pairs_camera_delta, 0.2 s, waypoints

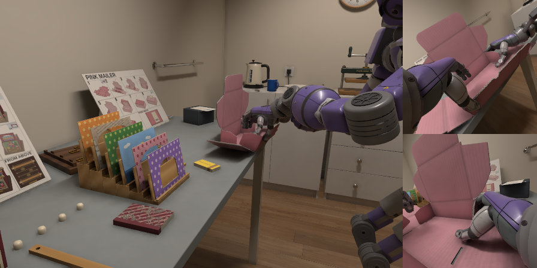R 194 -11 1261, -52 72 -46, -85 -45 26, 66, tips 27 12 124, 20 95 125, 4 91 125, -13 87 122. L 206 -9 1072, -20 81 56, 57 56 -61, 72, tips 14 -3 125, 21 -90 125, 4 -90 125, -13 -91 121. Base. Camera 1146, 0 -96 -27

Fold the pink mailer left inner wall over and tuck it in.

R: position x=+0 y=+11 z=-1 rotation rx=+0.9 ry=-0.6 rz=-0.6 grip=+8 thumb thumb_x=-12 thumb_y=-9 thumb_z=+0 index index_x=+1 index_y=-2 index_z=+1 middle middle_x=+0 middle_y=+0 middle_z=+0 ring ring_x=+0 ring_y=+0 ring_z=+0 | L: position x=-6 y=+21 z=+8 rotation rx=-22.4 ry=-1.3 rz=-11.1 grip=-1 thumb thumb_x=+1 thumb_y=-2 thumb_z=+0 index index_x=+0 index_y=+0 index_z=+0 middle middle_x=+1 middle_y=+0 middle_z=+0 ring ring_x=+0 ring_y=-1 ring_z=+0 | base forward=+0 left=+0 turn_left=+0.0
